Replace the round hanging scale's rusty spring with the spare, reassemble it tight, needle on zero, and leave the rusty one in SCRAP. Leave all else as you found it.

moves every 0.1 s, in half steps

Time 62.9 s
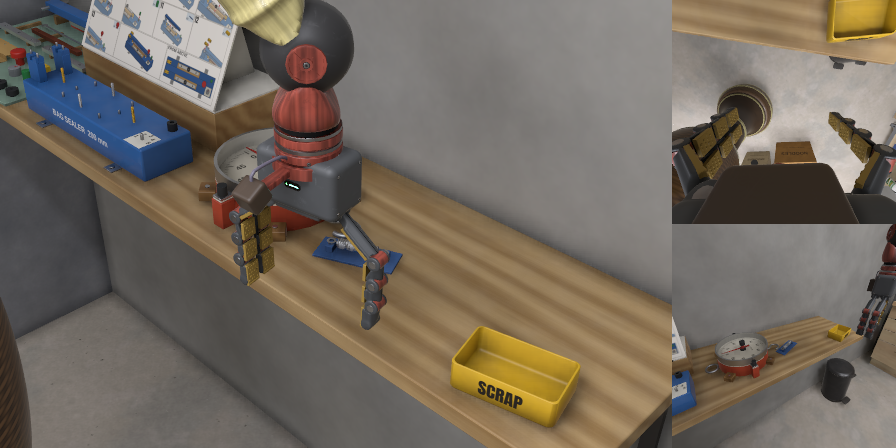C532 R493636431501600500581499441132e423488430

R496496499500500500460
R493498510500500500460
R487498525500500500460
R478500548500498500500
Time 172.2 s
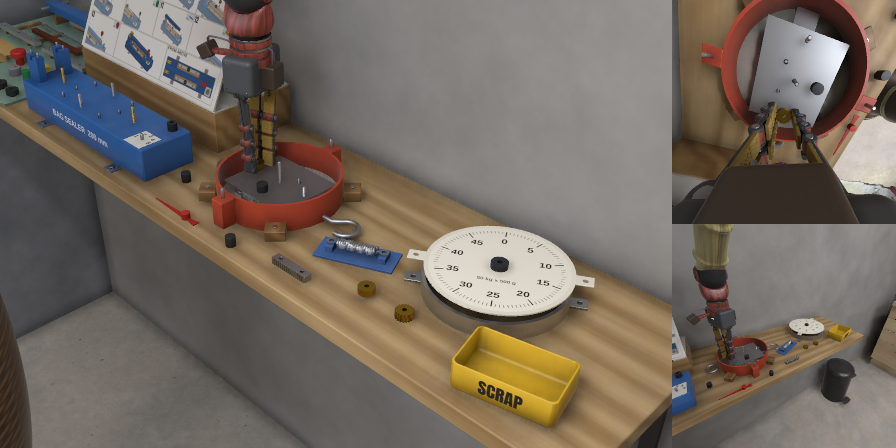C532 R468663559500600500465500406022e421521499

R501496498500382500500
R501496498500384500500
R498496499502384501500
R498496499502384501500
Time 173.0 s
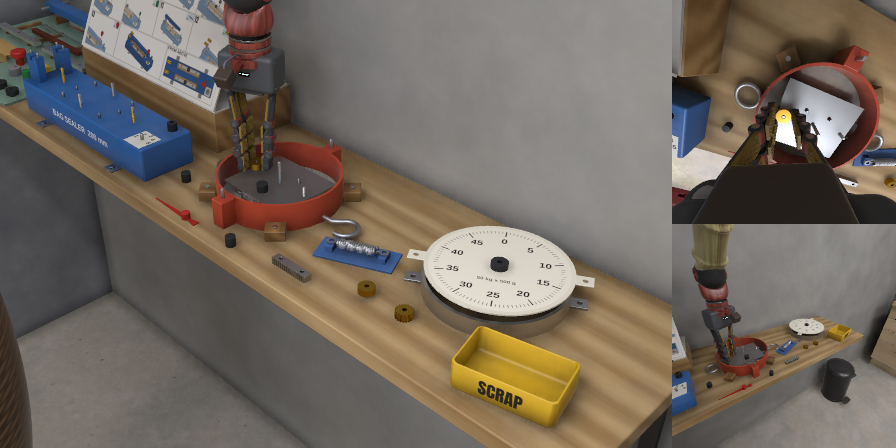C532 R469663559500600500596500473022e420521499

R500496497499384502500
R500496497499382502500
R498494496502382501500
R498494496502384501500
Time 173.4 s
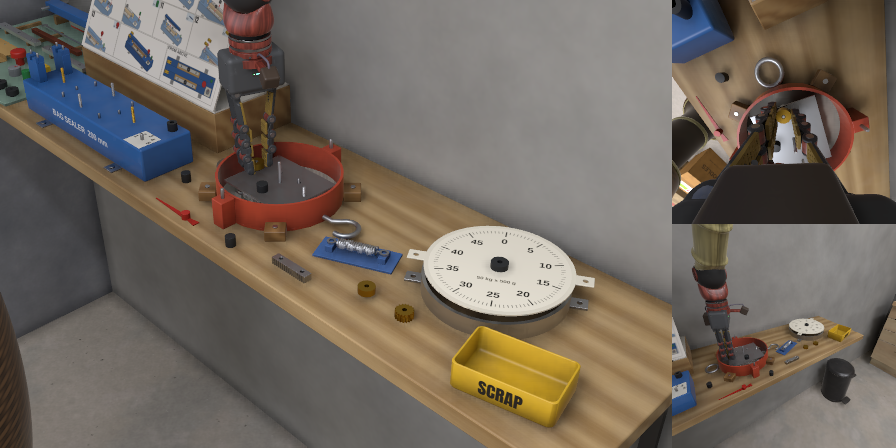C532 R468663559500600500585500553022e420521499

R501494496500384500500
R501494496500384500500
R501494496500382500500
R501494496500382500500
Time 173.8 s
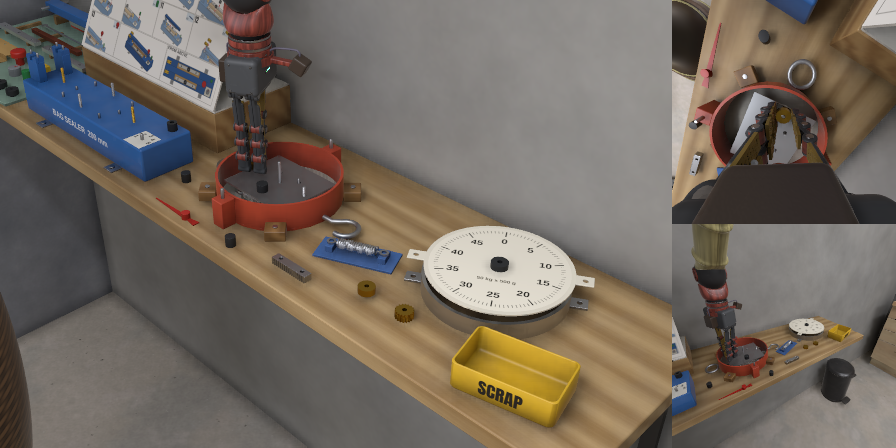C532 R468663559500600500519500598022e420521499

R501494496500384500510
R501494496500384500500
R501494496500390500500
R502496497500428500500
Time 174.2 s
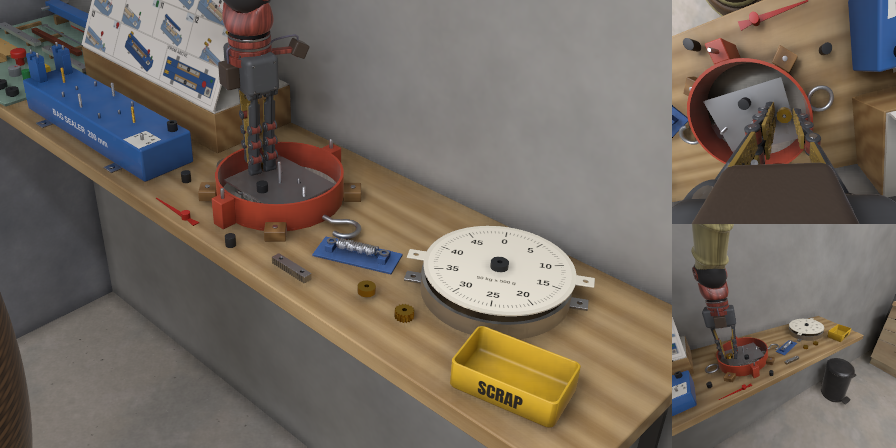C532 R468662559500600500444500583032e420520499

R501498498500480500500
R500498500500542500500
R498496499500588500500
R500496497500612500500
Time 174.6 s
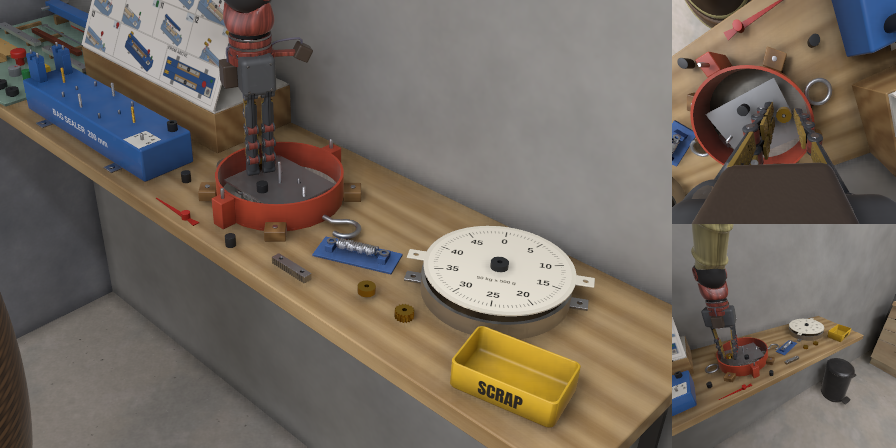C532 R468662559500600500476500597032e420521499

R500496497500616500500
R500498497500618500500
R500498497498618499500
R500496497498616499500
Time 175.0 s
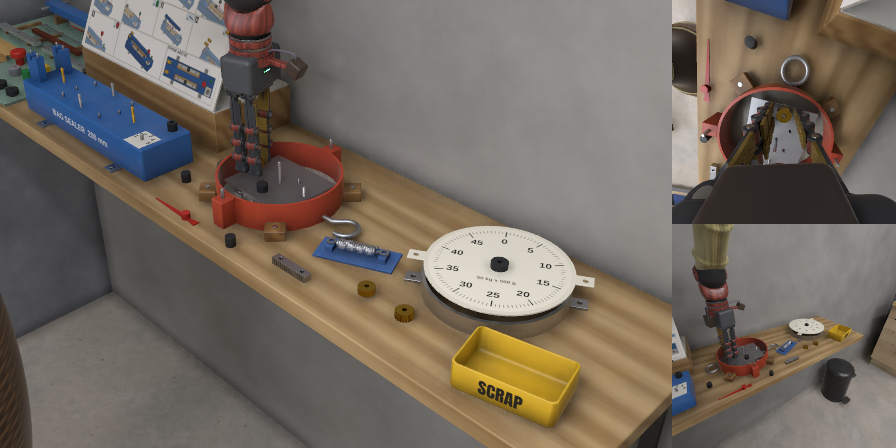C532 R469663559500600500556500583032e420521499

R500496497500616500500
R500496497501616498500
R500498497500616500500
R500496497498616499500
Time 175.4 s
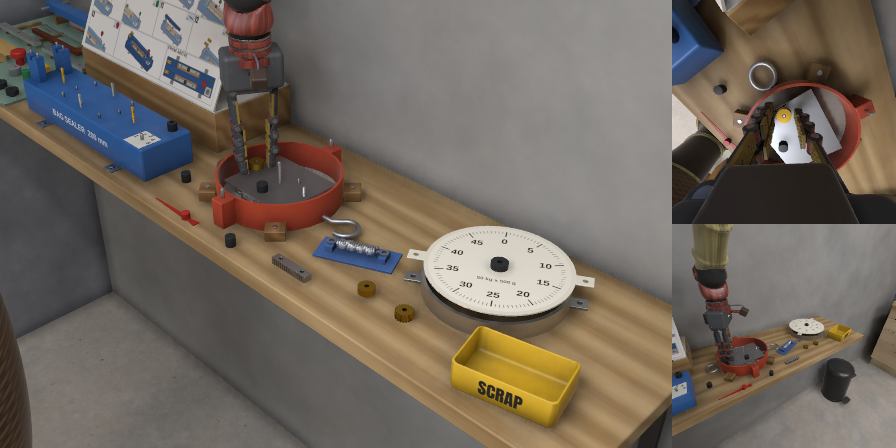C532 R468663559500600500599500515032e420521499

R500496497498618499500
R500496497500618500500
R500496497500616500500
R500496497500616500500
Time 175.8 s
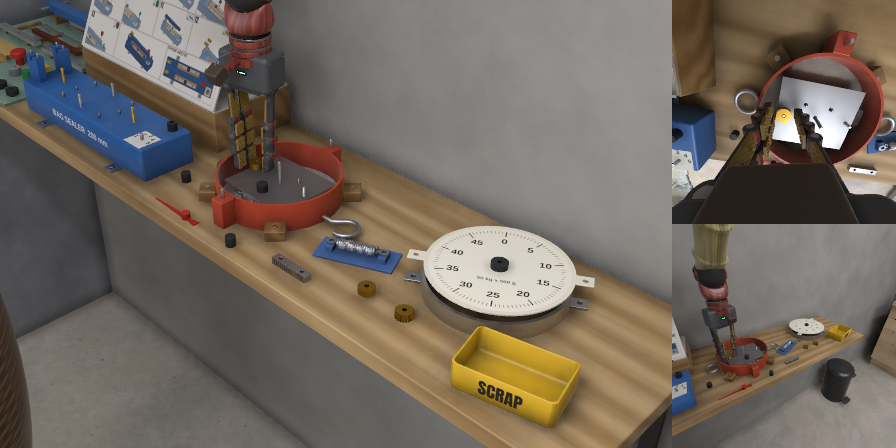C532 R468662559500600500578500437032e420521499

R500496497500616500500
R500498497500616500500
R500498497498616499500
R500496497498618499500
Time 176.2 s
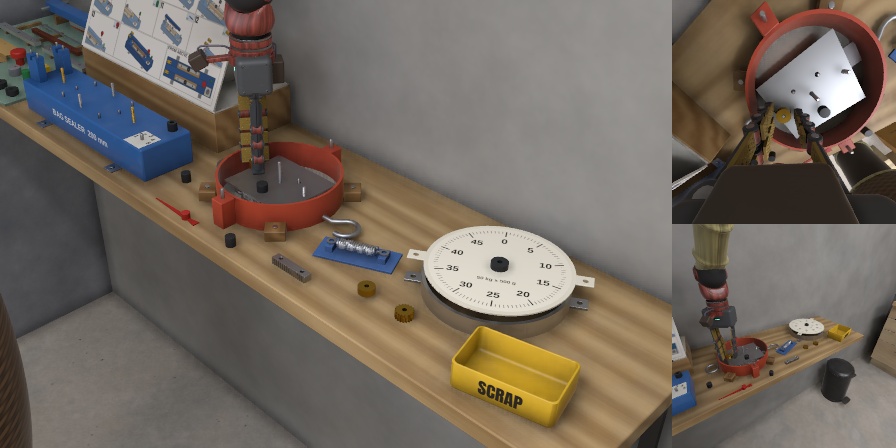C532 R468663559500600500507500400032e421521499

R501496498500618497500
R500496497501616498500
R500496497500616500500
R500496497500616500500
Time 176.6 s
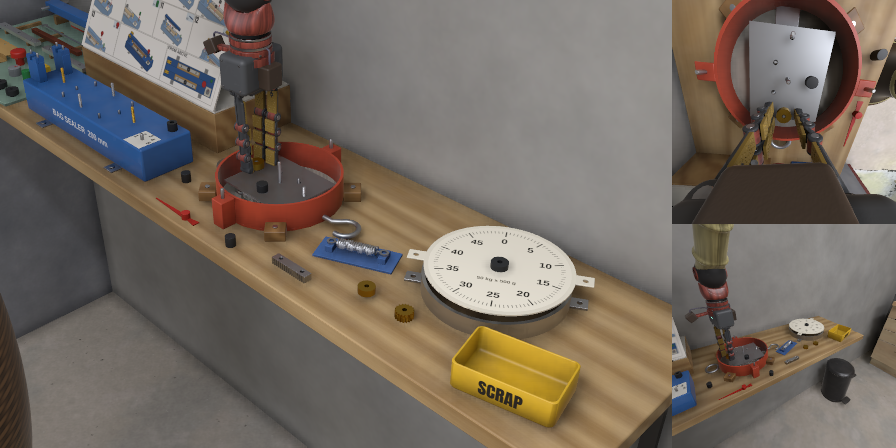C532 R469662559500600500431500428032e420521499

R500498497500616500500
R500498497500616500500
R500496497498618499485
R500496497500618497500
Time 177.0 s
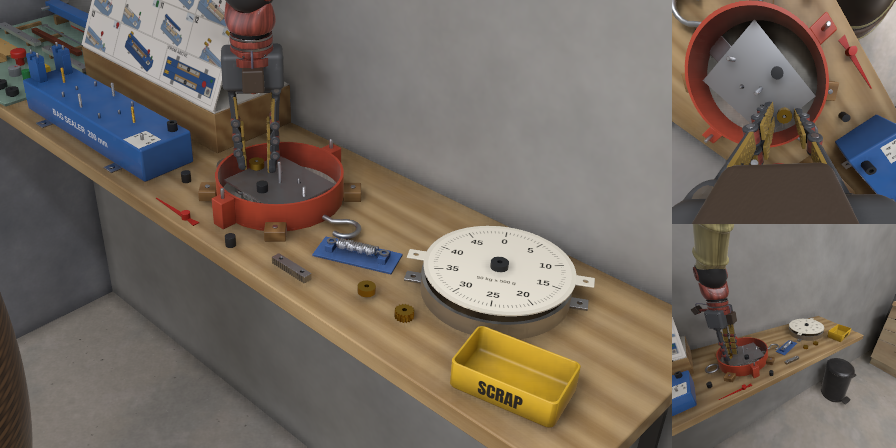C532 R469663559500600500400500502032e421521499

R498496499500608497500
R498496499500570500500
R501496498500528500500
hold
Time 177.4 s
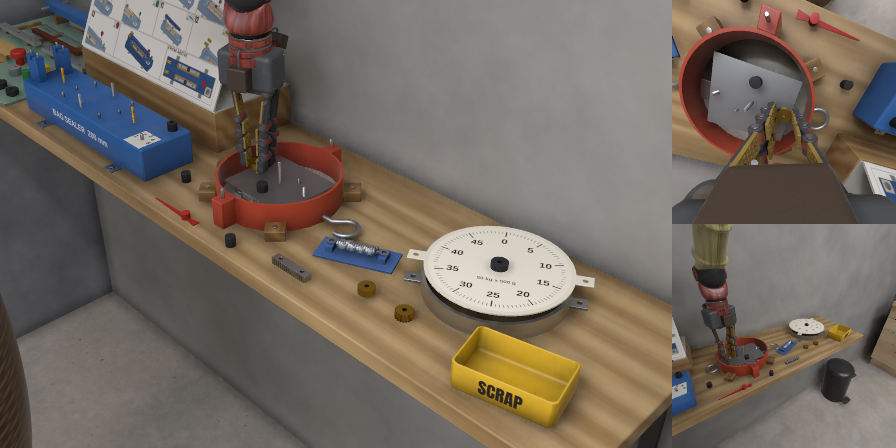C532 R468662559500600500409500543023e420521499

hold
hold
hold
R501498498502454501500
R501498498502408501500
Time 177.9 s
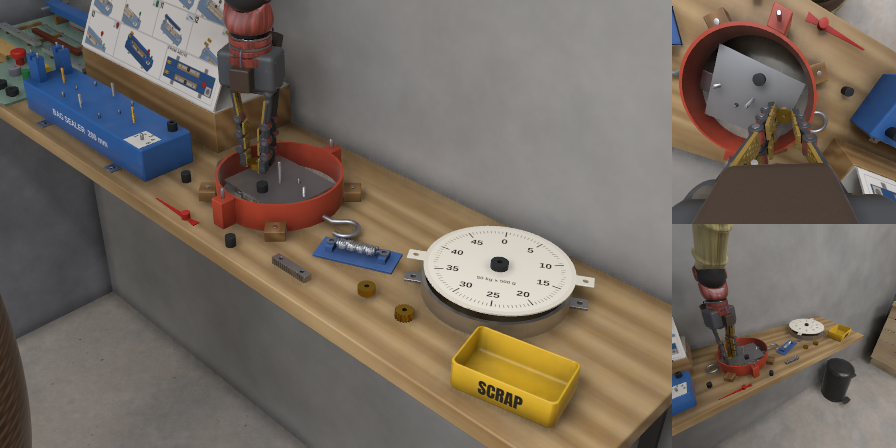C532 R468662559500600500403500524022e420521499

R501498498502384501500
R501498498502382501500
R501498498502382501500
R501498498502380501500
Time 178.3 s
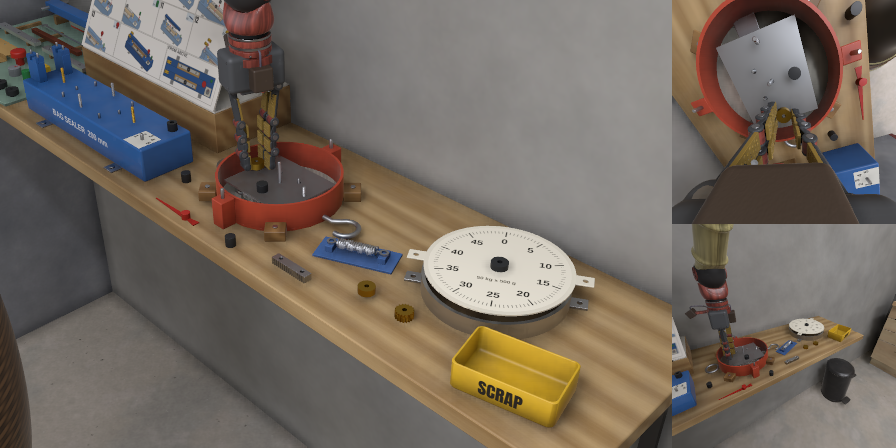C532 R468662559500600500416500445022e420521499

R501498498502380501500
R501498498502382501500
R501498498502382501500
R501498498500380500500
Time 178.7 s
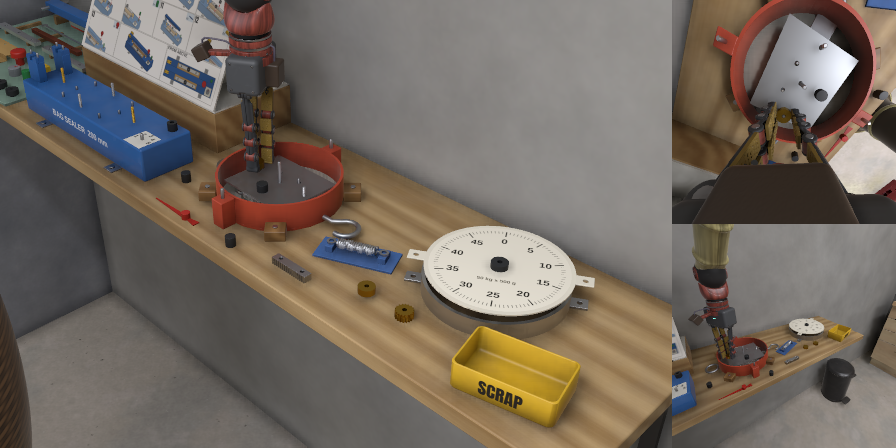C532 R468662559500600500484500401022e420521499

R500498497500380500500
R500498497500382500500
R500498497502382501500
R500498497500382503500
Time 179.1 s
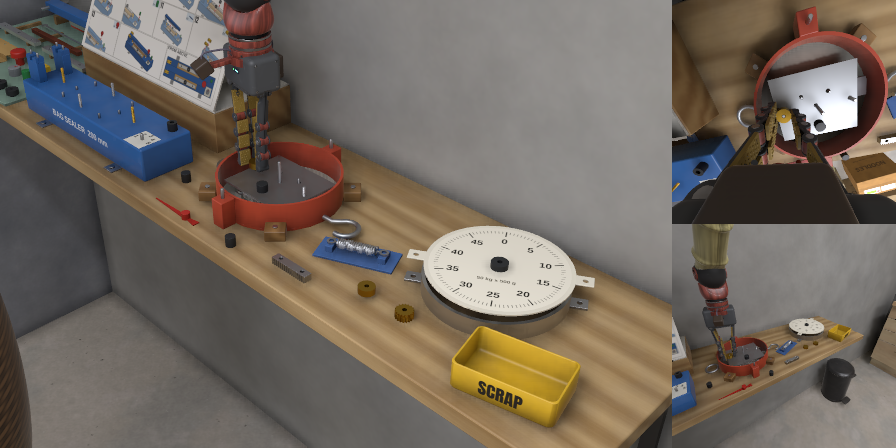C532 R469662559500600500563500422022e420521499

R500498497499384502500
R500498497500384500500
R500498497502382501500
R500498497502382501500
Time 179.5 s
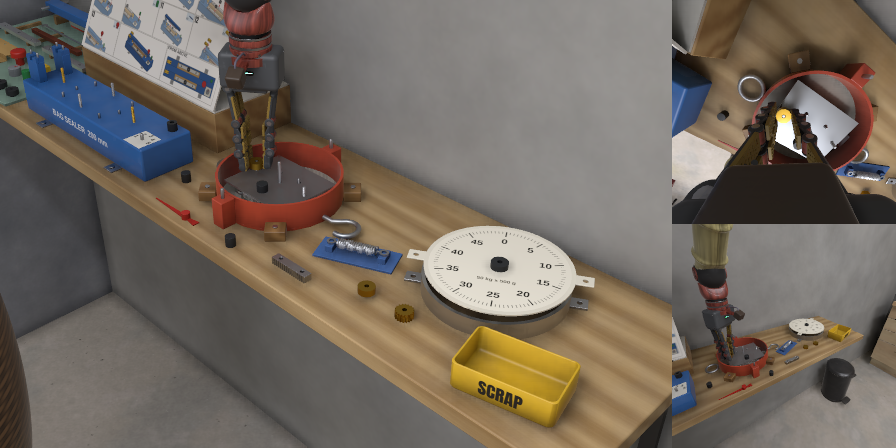C532 R469662559500600500600500494022e420521499

R500498497500384500500
R500498497500384500500
R500498497500384500500
R501498496502382501500
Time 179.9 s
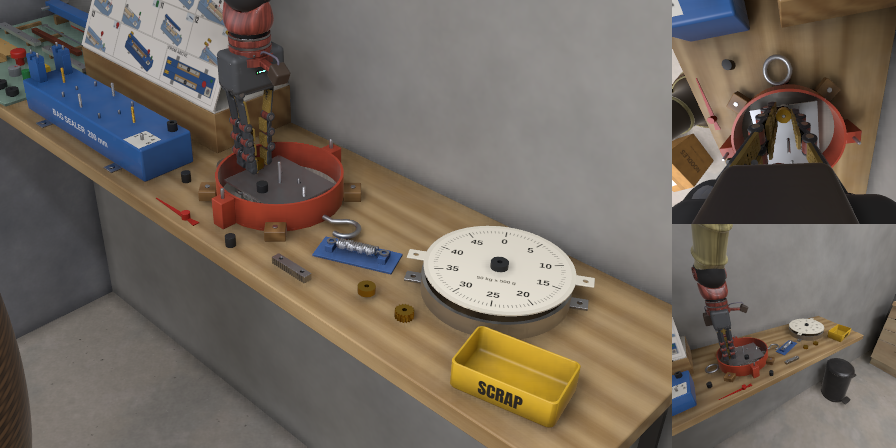C532 R468662559501600500573500569022e420521499

R501498496502382501500
R501498496500384500500
R501498496500384500500
R501498496500384500510
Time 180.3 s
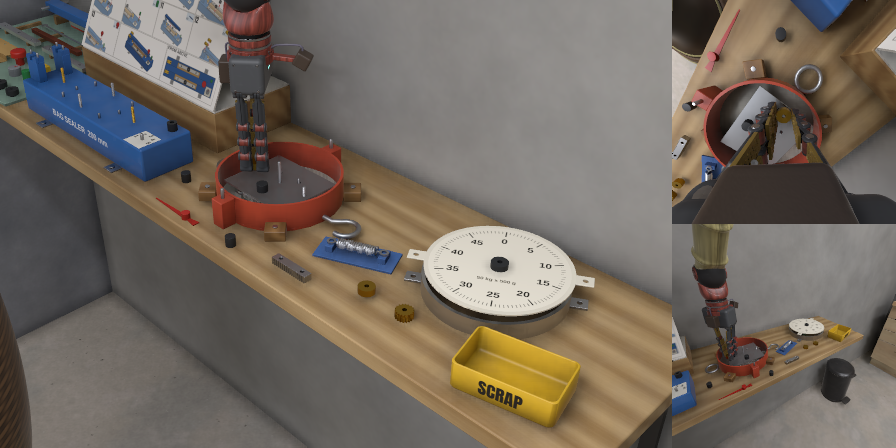C532 R468662559500600500498500600022e420521499

R501498496500384500500
R501498496500390500500
R502498497500428500500
R502498497500478500500
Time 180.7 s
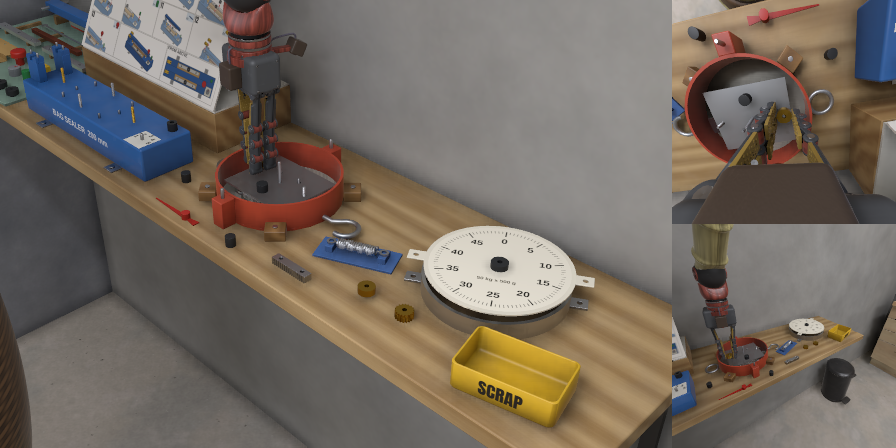C532 R468663559500600500441500580027e420521499

R501498498500542500500
R500496497500590500500
R500496497500612500500
R500496497500616500500
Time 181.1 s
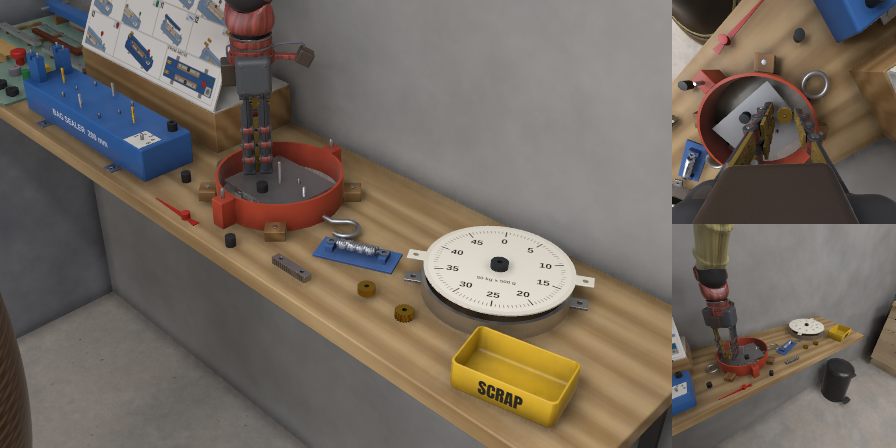C532 R469663559500600500497500600032e420521499

R498496499498618499500
R498496499498618499500
R500496497500618497500
R500498497501618498500
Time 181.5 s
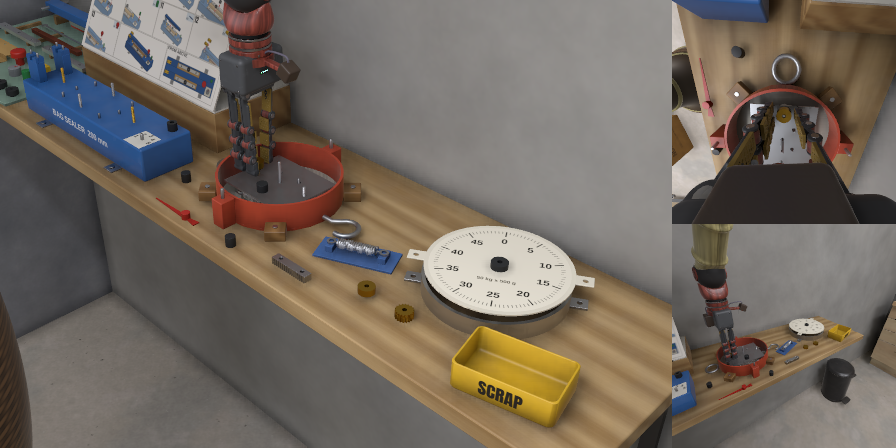C532 R468662559500600500572500569032e420521499

R500496497500618500500
R501496498500618500500
R501496498500618500500
R500498497500616500500
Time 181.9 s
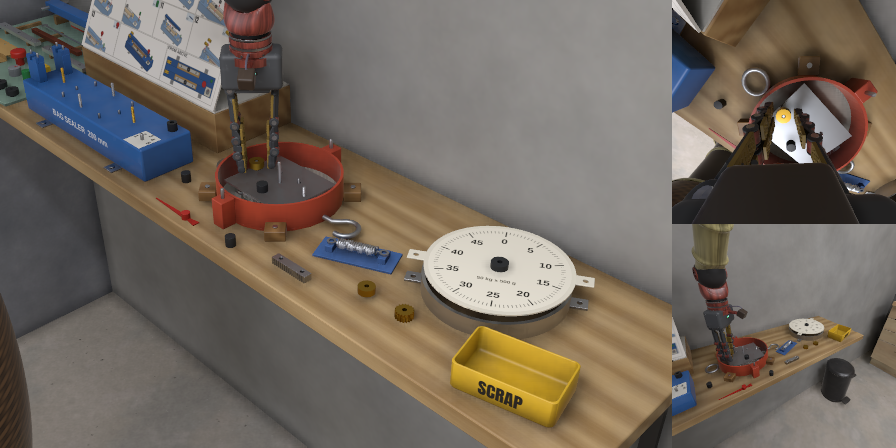C532 R469663559500600500600500492032e420521499

R500496497498616499500
R500496497498618499500
R500496497500618500500
R500498497500618500485
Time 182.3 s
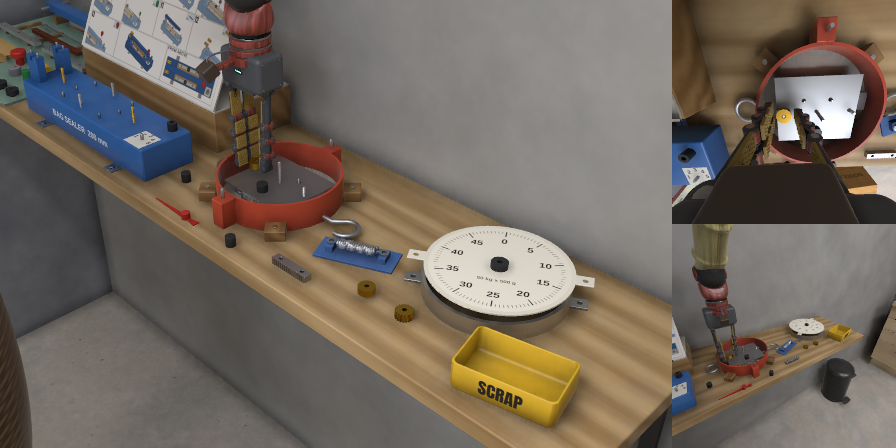C532 R469662559500600500562500421032e420521499

R500496497500618500500
R500496497500610500500
R500496497500570500500
R500498497500528500500
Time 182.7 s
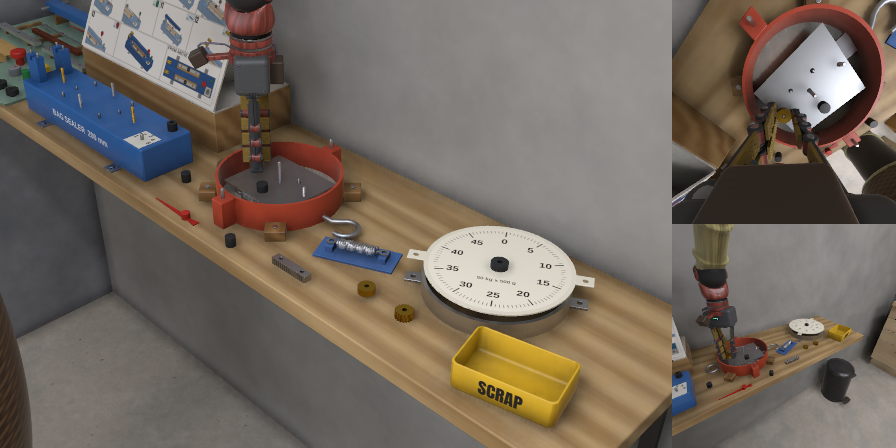C532 R468662559499600500504500400023e420521499

hold
hold
hold
hold
R500498497500454500500
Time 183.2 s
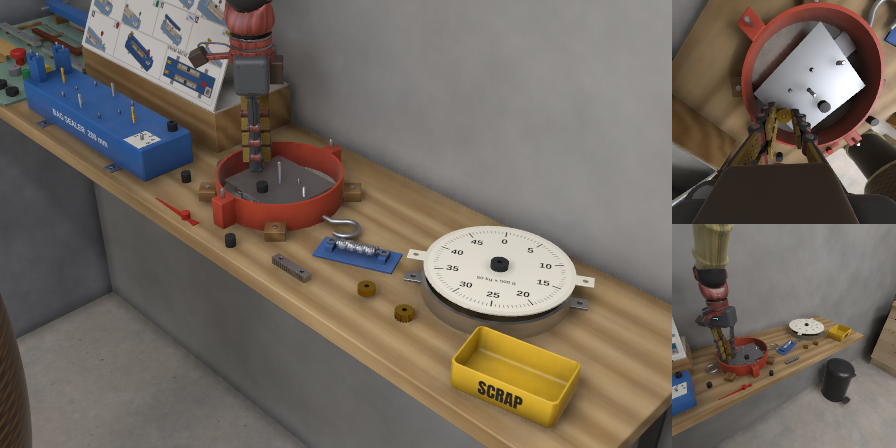C532 R468662559499600500503500400022e421521499

R500498497500408500500
R500498497500384500500
R500498497502382501500
R500498497502382501500
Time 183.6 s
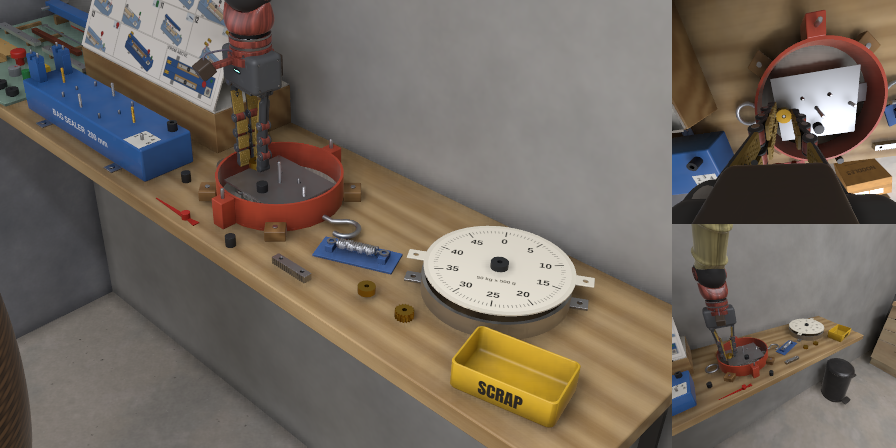C532 R468662559500600500569500427022e420521499

R500498497502382501500
R500498497500382500500
R500498497500382500500
R500498497500384500500
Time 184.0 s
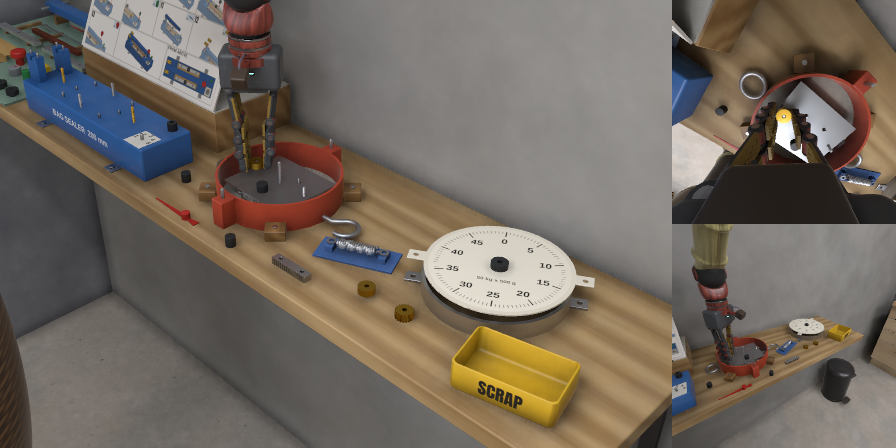C532 R468662559500600500600500502022e420521499

R500498497500384500500
R500498497499382502500
R500498497500382503500
R500498497502382501500
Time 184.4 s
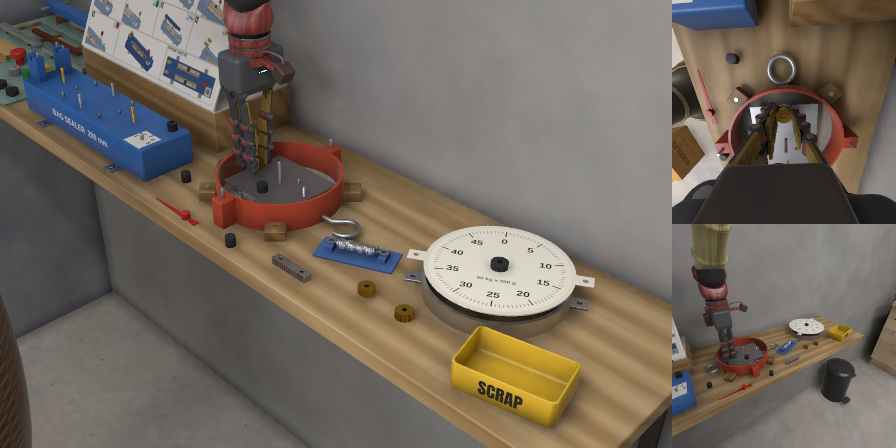C532 R468662559500600500566500575022e420521499

R500498497502382501500
R500496497500382500500
R500494497500382500500
R500492497502382501500
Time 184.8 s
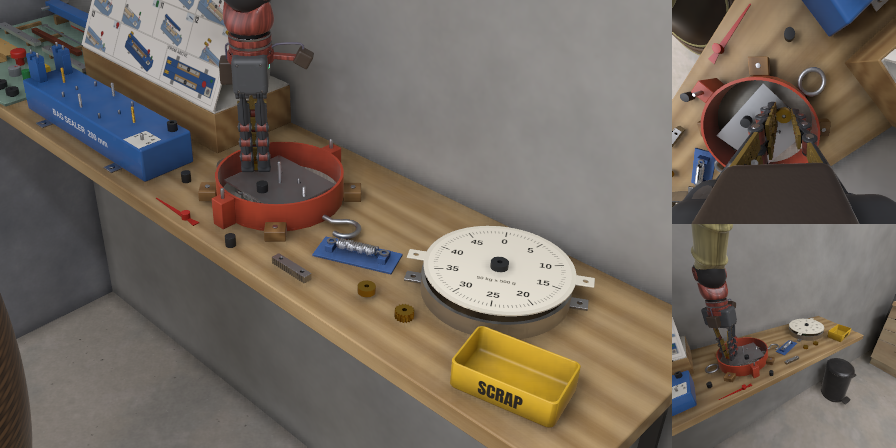C532 R468662559500600500488500599022e420521499

R500490497502390501500
R501492498502430501500
R501494498500472500500
hold
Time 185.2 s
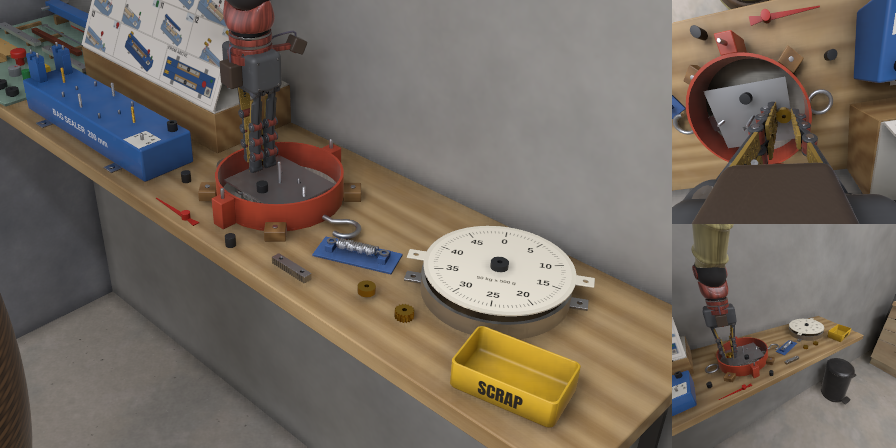C532 R468662559500600500440500580022e420520498

R500496497
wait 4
R500496497
hold
hold
R500480497
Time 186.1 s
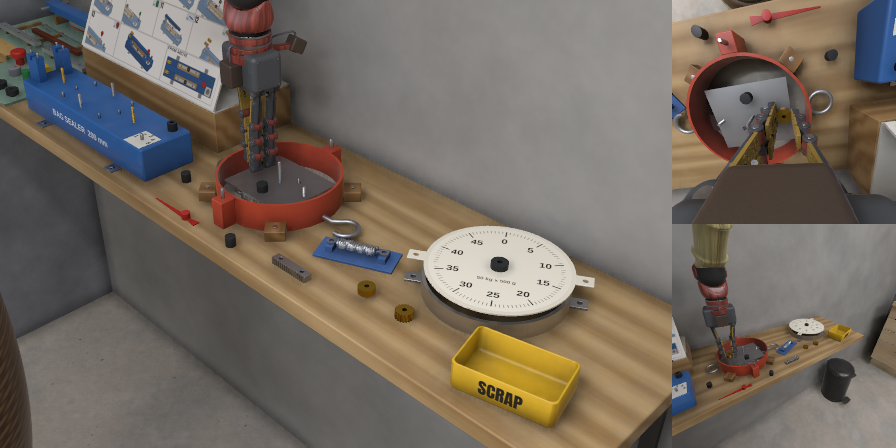C532 R468661559500600500440500580022e420520498

R501462496
R502448490
R509446477500504500500
R523454450500514500500
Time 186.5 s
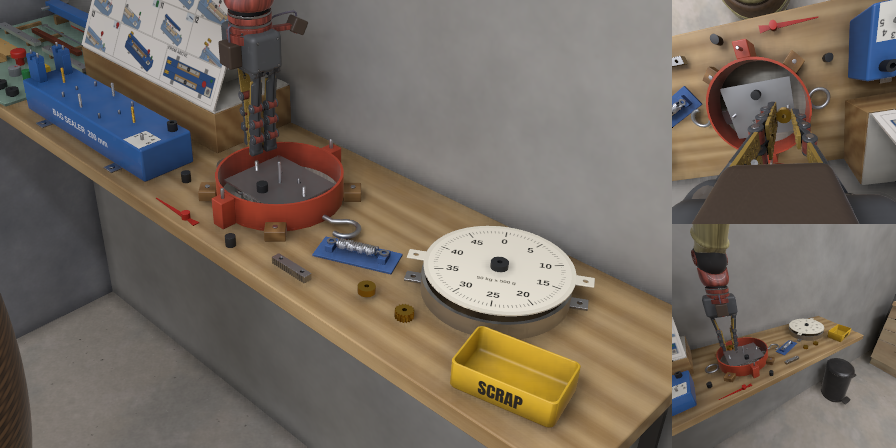C532 R470652556501600500442500581022e418514495

R535468422500524500500
R543484401500532500500
R547492394500540500500
R547496391499544502500
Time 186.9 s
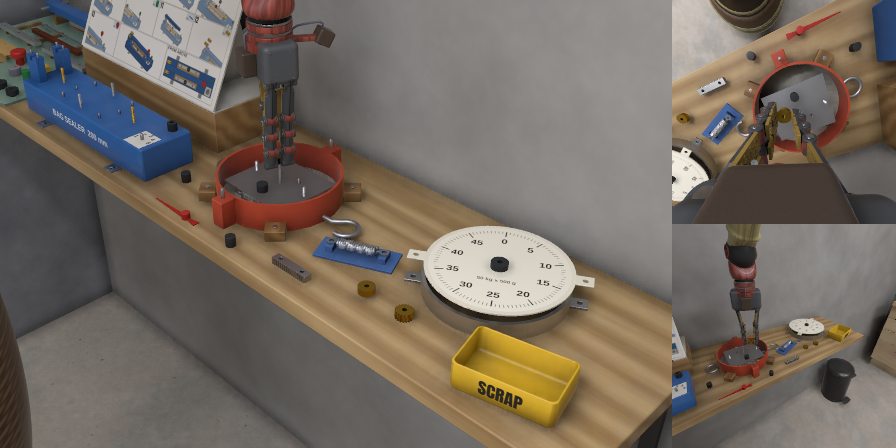C532 R479649536500600501463499593022e421508484

R547496394497544500500
R547496394498544499500
R546498393498544499500
R546498393498544499500
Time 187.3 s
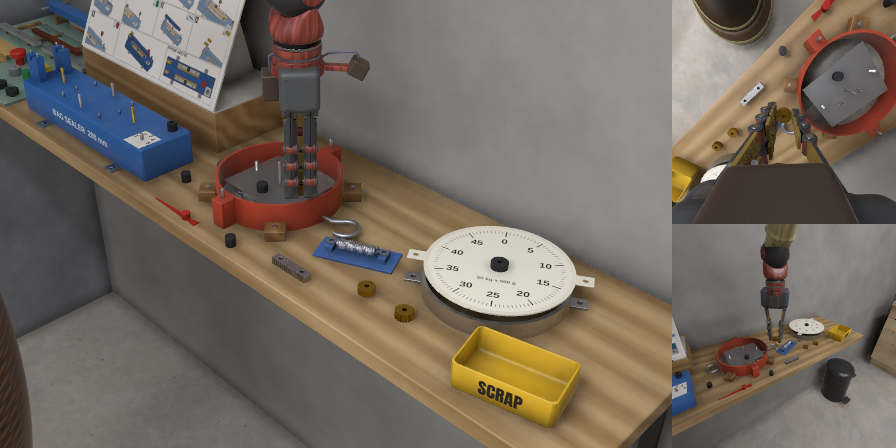C532 R488649514500600501494499600022e426506473

R545502394498542499500
R544518402498542499500
R539538413498542499500
R526562435497534500500
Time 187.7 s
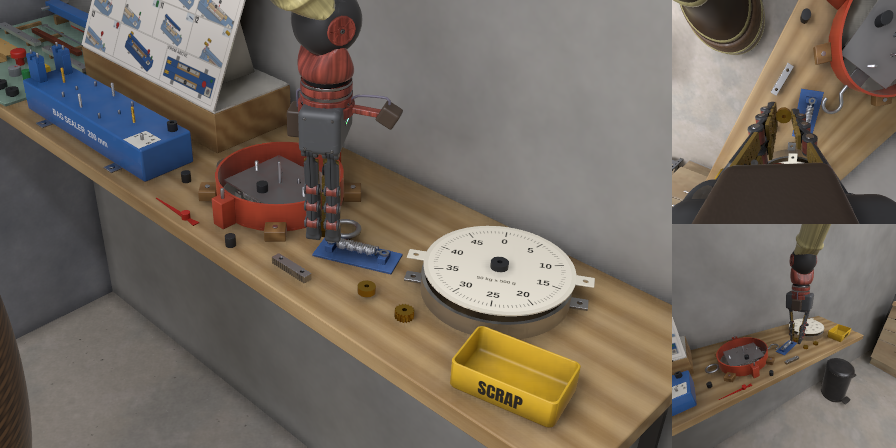C532 R497655495500600501524499597022e433507464

R514572459498526499500
R505566482498514499500
R499550494500506497500
R496532499
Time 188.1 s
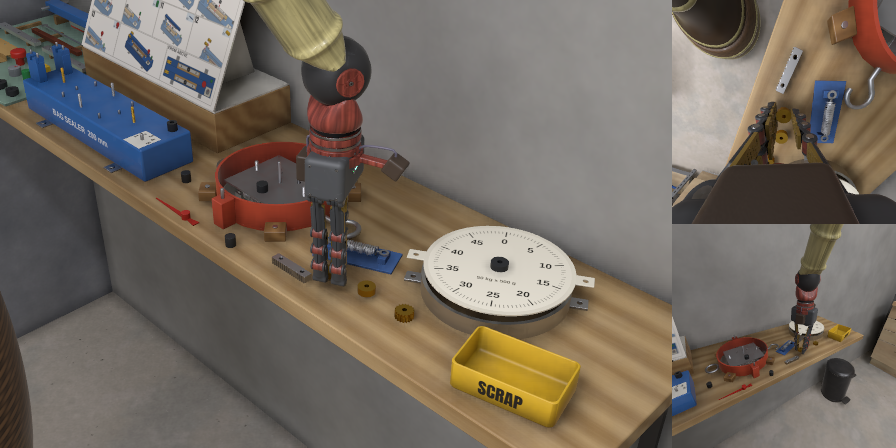C532 R499668491500600500533500594022e440515464

R496520499
R497508500
hold
hold
R497498500500500500510
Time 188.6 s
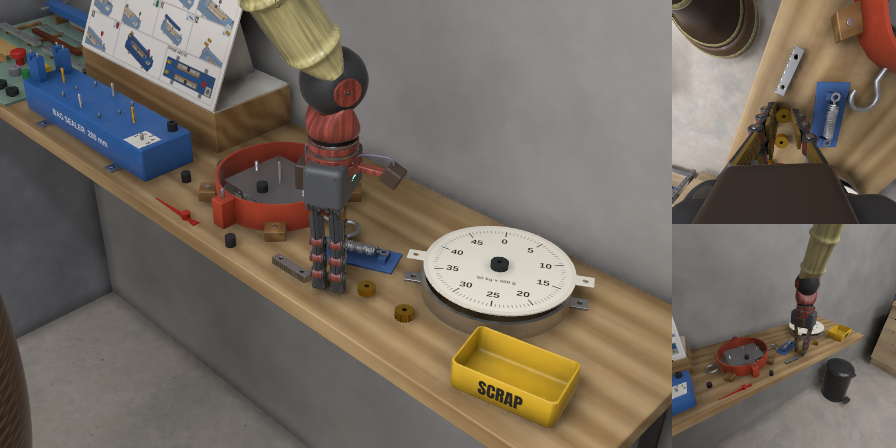C532 R499670491500600500533500594022e441517464

hold
hold
hold
hold
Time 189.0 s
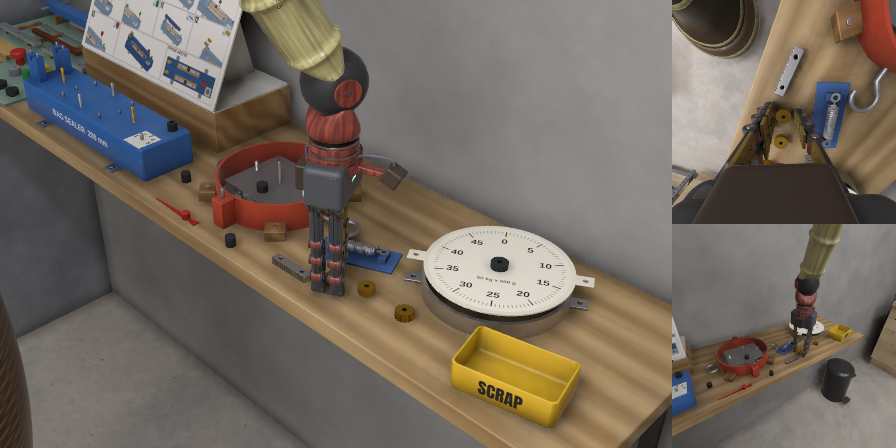C532 R499670491500600500533500594032e441517464

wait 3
R498496499
hold
R497496500
R496496502
hold
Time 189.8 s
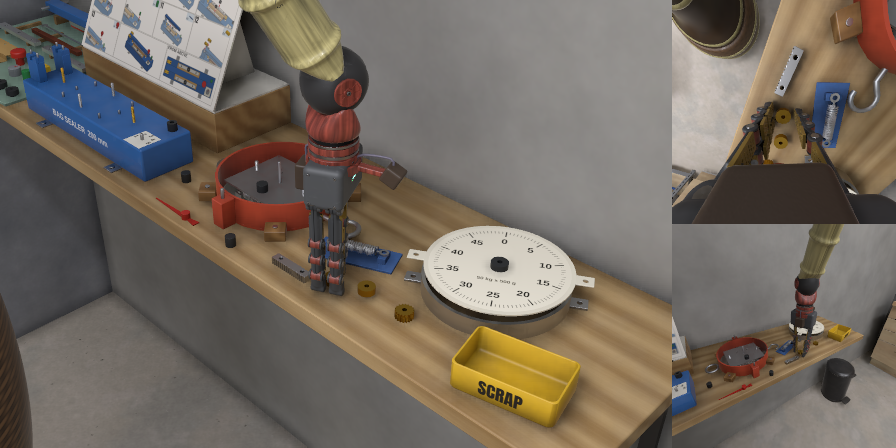C532 R499670491500600500533500594032e441517464

hold
hold
R498478499
R497458500500506500500
R495436507500530500500
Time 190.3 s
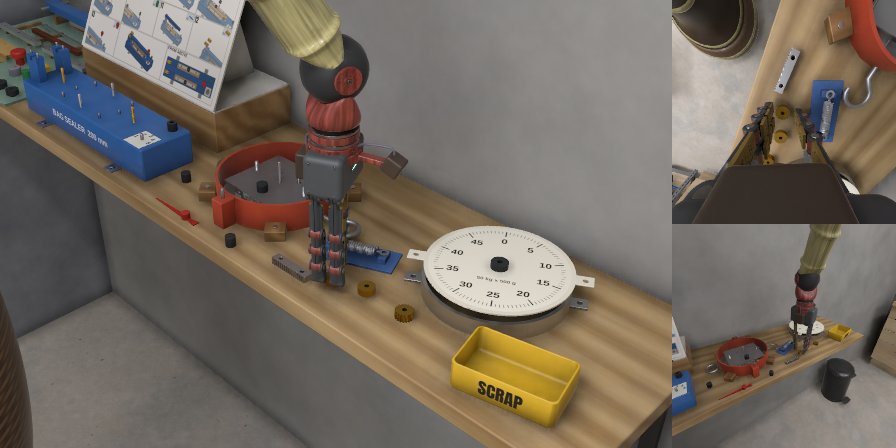C532 R499665492500600500536500593032e439515464

R488428514500558500493
R484434523498582499500
R480446532498598499500
R477462540499606502500
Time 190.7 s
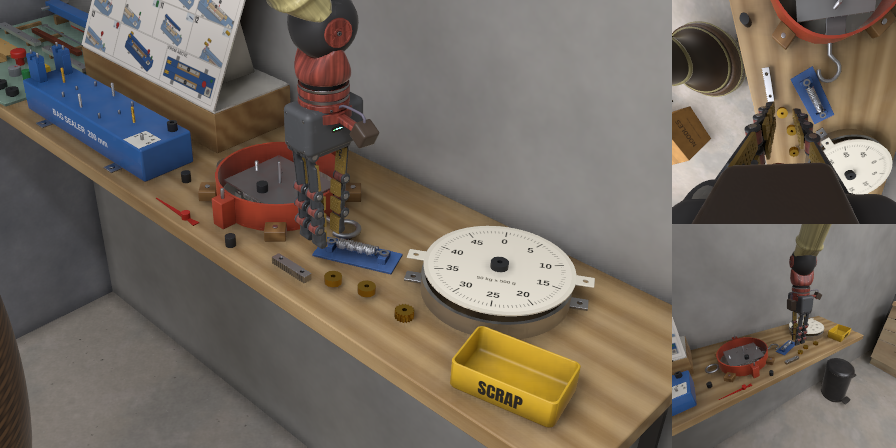C532 R496653497501600500583499556025e433507464

R473472545499608502500
R471484548500608500500
R470488550500606500500
R470494550500606500500
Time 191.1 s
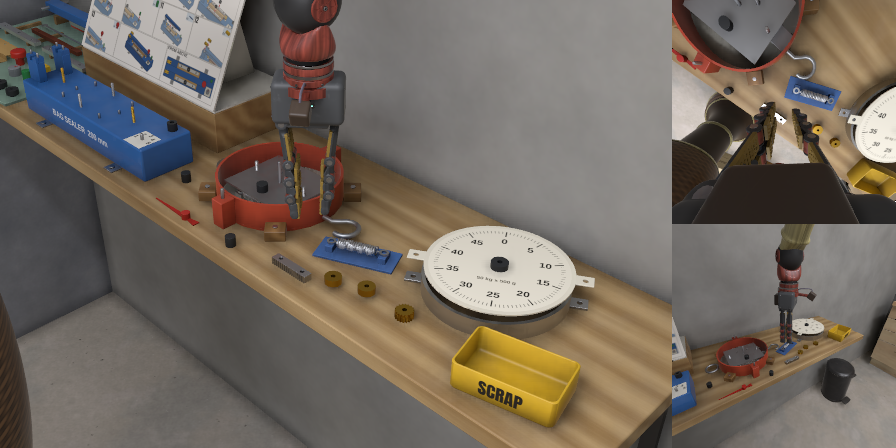C532 R491650507500600500599500484025e429505468

R470496550500608500500
R469496551500608500500
R471496553501608498500
R471496553501608498500
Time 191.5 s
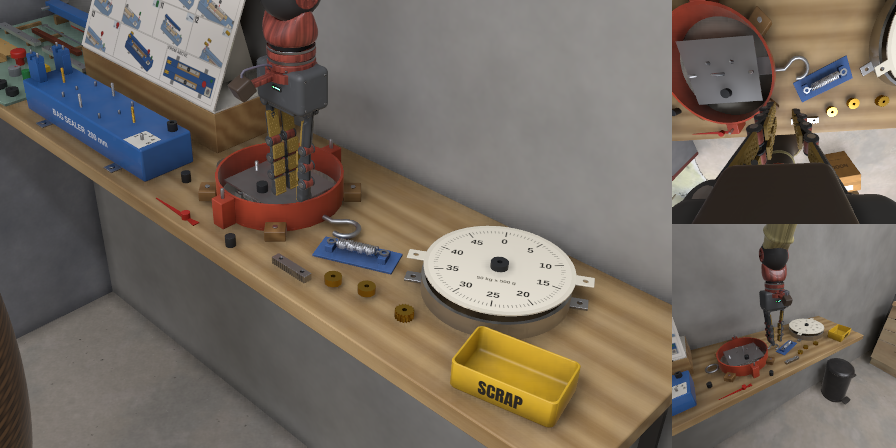C532 R485650518500600500560500420025e426506474

R470496550500608500500
R470496550500606500500
R470498550500606500500
R470498550500608500500
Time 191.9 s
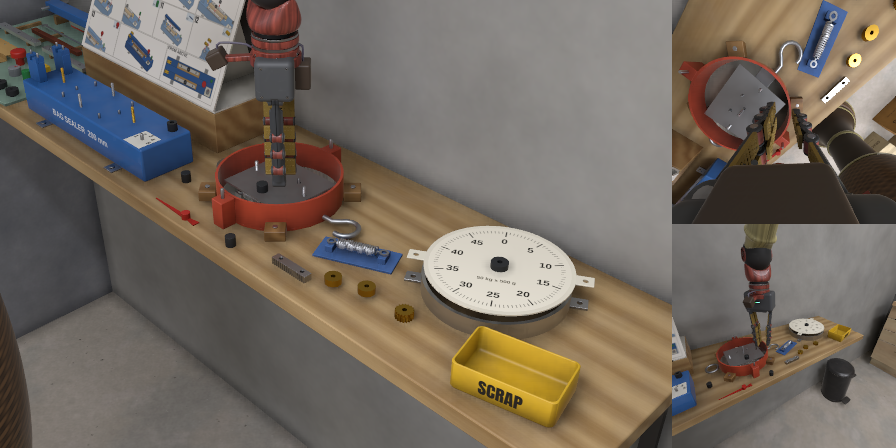C532 R479650529500600499489499401025e423507479

R470498550500606500500
R469498554501596498500
R471502553501580498500
R476508542500552500500
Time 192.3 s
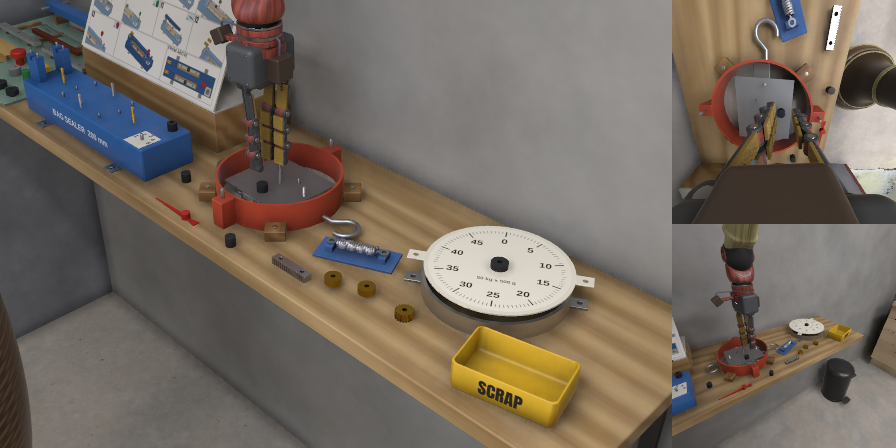C532 R473651540500600499432500426025e420508485

R482514526502526501500
R492516511
R497518500
R500510497
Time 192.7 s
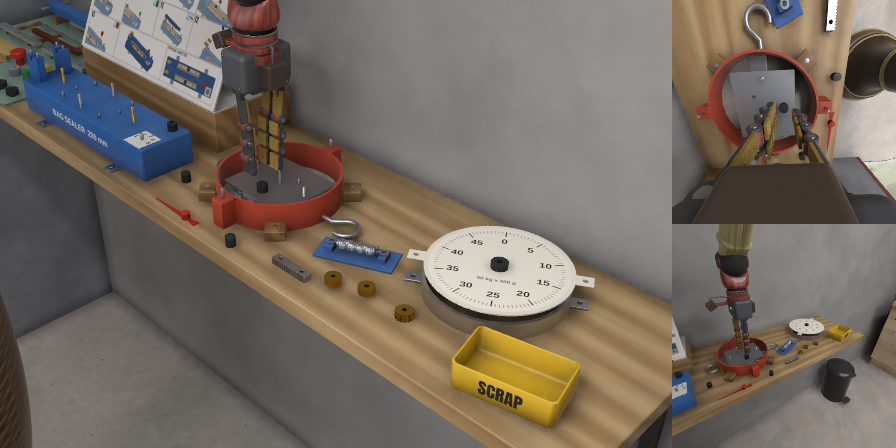C532 R472655543500600500428500431025e420511488

hold
hold
hold
R500510497
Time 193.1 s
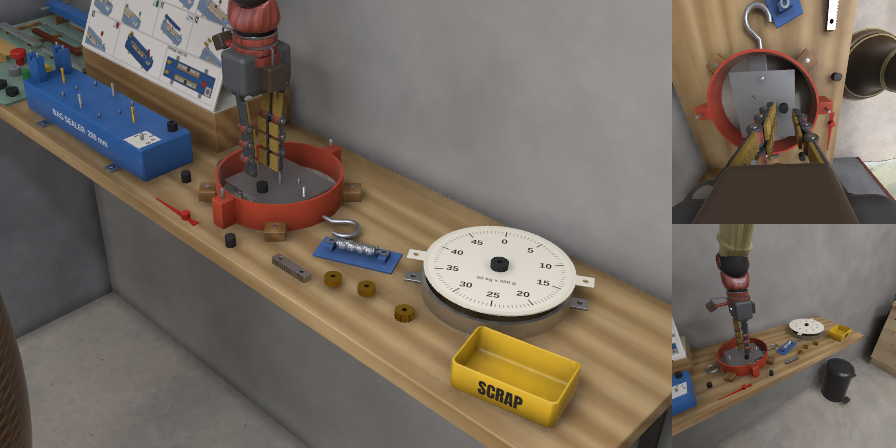C532 R472655543500600500428500431025e420511488

R500524497
R500530497
R500526500
R500520500
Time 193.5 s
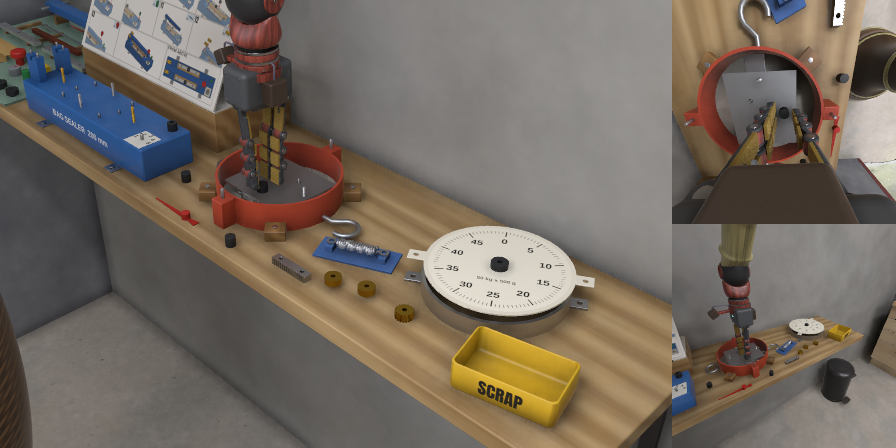C532 R472662543499600500428500431025e422515490

R498514499
hold
hold
hold
R500498497500500500474
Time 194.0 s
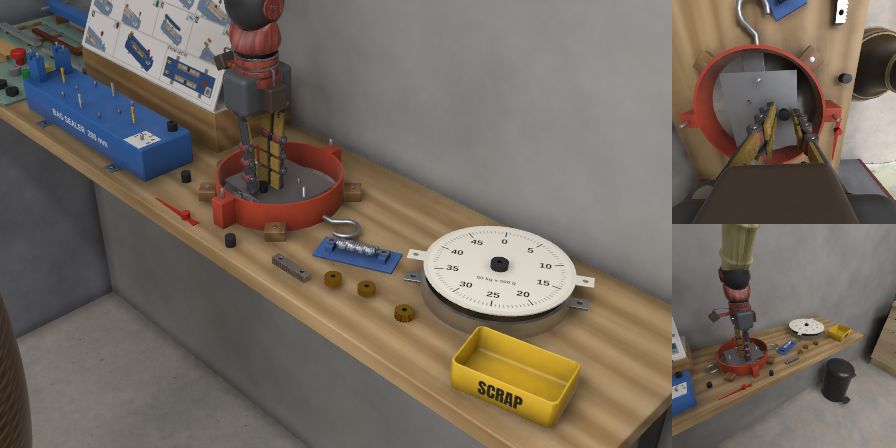C532 R472663543500600500428500431025e423516490

hold
hold
hold
hold
